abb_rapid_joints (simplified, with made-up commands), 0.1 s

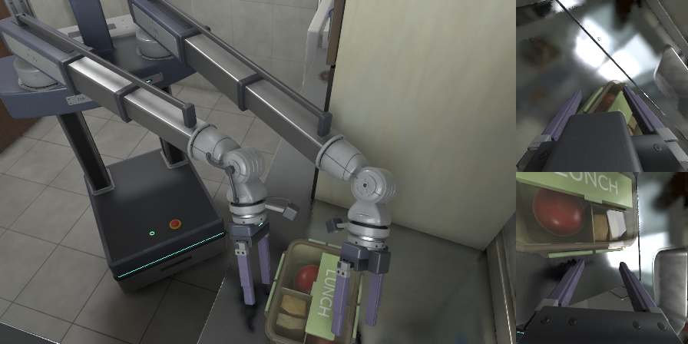R joints -23 171 184 -25 -64 -10, 877 90 57, 56 -17 -81, 49 -72 49, 67. L joints 9 230 222 36 -61 -12, 1024 201 81, 55 -44 -71, -4 -86 50, 80. Torso joints 562. Camera 1179 -63 731, -61 31 -72, 46 89 -1
T_ROB_R: MoveAbsJ [-23.4,171.2,184.0,-25.0,-63.5,-10.2], v10, fine, tool0;
T_ROB_R: g_MoveTo 66.9;
T_ROB_L: MoveAbsJ [9.1,229.8,221.9,36.3,-61.5,-11.9], v10, fine, tool0;
T_ROB_L: g_MoveTo 80.0;
Set_torso [561.9];

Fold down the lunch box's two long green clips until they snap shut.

T_ROB_R: MoveAbsJ [-23.4,171.1,183.8,-25.1,-63.5,-10.2], v10, fine, tool0;
T_ROB_R: g_MoveTo 80.0;
